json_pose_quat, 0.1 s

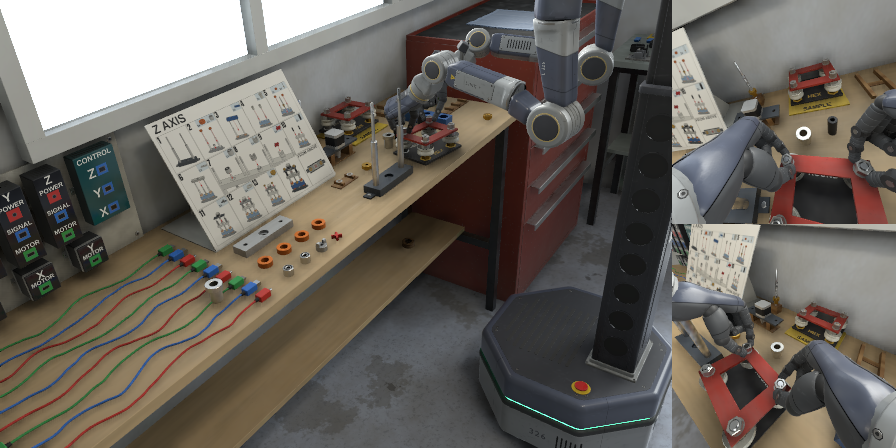R 462 46 79, -18 50 -85, 94 33 0, 4, tips 14 32 124, 16 59 125, 7 44 64, -10 41 57, -22 41 52. L 478 152 79, 9 -29 -95, -95 -32 1, 4, tips 15 -33 124, 16 -60 125, 6 -44 63, -10 -42 56, -22 -42 51. Base. Camera -337 1414 698, 56 -65 -51, -79 -61 -8
{"right": {"position": [0.462, 0.046, 0.079], "rotation": [0.223, -0.557, -0.785, -0.157], "gripper": 0.004, "thumb": [0.014, 0.032, 0.124], "index": [0.016, 0.059, 0.125], "middle": [0.007, 0.044, 0.064], "ring": [-0.010, 0.041, 0.057], "little": [-0.022, 0.041, 0.052]}, "left": {"position": [0.478, 0.152, 0.079], "rotation": [0.094, 0.803, -0.575, 0.124], "gripper": 0.004, "thumb": [0.015, -0.033, 0.124], "index": [0.016, -0.060, 0.125], "middle": [0.006, -0.044, 0.063], "ring": [-0.010, -0.042, 0.056], "little": [-0.022, -0.042, 0.051]}, "base": [0.000, 0.000, 0.000]}

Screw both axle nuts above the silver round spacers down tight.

{"right": {"position": [0.461, 0.047, 0.080], "rotation": [0.211, -0.619, -0.736, -0.179], "gripper": 0.000, "thumb": [0.018, 0.044, 0.121], "index": [0.018, 0.049, 0.122], "middle": [0.007, 0.045, 0.063], "little": [-0.022, 0.042, 0.051]}, "left": {"position": [0.478, 0.152, 0.080], "rotation": [0.103, 0.755, -0.636, 0.121], "gripper": 0.000, "thumb": [0.016, -0.044, 0.121], "index": [0.017, -0.049, 0.122], "middle": [0.006, -0.045, 0.063], "ring": [-0.010, -0.044, 0.055]}}
